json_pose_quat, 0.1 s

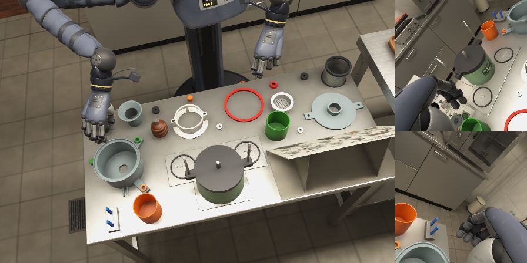R 429 -473 259, 21 -14 -97, 82 -52 25, 40, tips 15 20 124, 21 74 125, 4 75 125, -12 76 122, -27 78 109. L 396 46 294, 0 0 -100, -77 64 0, 45, tips 15 -17 124, 24 -77 125, 7 -77 125, -10 -40 66, -22 -39 59. Base. Camera 1023 -286 1178, -47 7 -88, 32 94 -9
{"right": {"position": [0.429, -0.473, 0.259], "rotation": [0.111, 0.870, 0.476, 0.059], "gripper": 0.040, "thumb": [0.015, 0.020, 0.124], "index": [0.021, 0.074, 0.125], "middle": [0.004, 0.075, 0.125], "ring": [-0.012, 0.076, 0.122], "little": [-0.027, 0.078, 0.109]}, "left": {"position": [0.396, 0.046, 0.294], "rotation": [0.001, 0.425, -0.905, 0.001], "gripper": 0.045, "thumb": [0.015, -0.017, 0.124], "index": [0.024, -0.077, 0.125], "middle": [0.007, -0.077, 0.125], "ring": [-0.010, -0.040, 0.066], "little": [-0.022, -0.039, 0.059]}, "base": [0.000, 0.000, 0.000]}

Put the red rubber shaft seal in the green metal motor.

{"right": {"position": [0.426, -0.460, 0.213], "rotation": [0.148, 0.896, 0.412, 0.068], "gripper": 0.042, "thumb": [0.015, 0.018, 0.124], "index": [0.021, 0.075, 0.125], "middle": [0.004, 0.076, 0.125]}, "left": {"position": [0.381, 0.066, 0.257], "rotation": [0.001, 0.353, -0.936, 0.001], "gripper": 0.046, "index": [0.024, -0.078, 0.125], "middle": [0.007, -0.078, 0.125], "little": [-0.021, -0.039, 0.059]}}
